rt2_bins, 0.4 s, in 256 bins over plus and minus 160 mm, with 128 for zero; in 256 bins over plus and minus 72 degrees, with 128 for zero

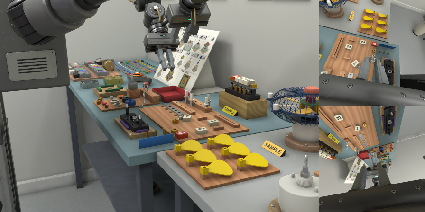R 460 -118 1148, 0 71 -71, -100 0 0, 27. L 460 -5 1046, 0 -68 -73, -100 -5 5, 16. Base. Camera 69 -1175 1274, 28 92 -28, 95 -30 -3

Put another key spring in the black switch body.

0 128 160 97 128 128 128 193 128 124 129 126 125 125 255 128 128 128
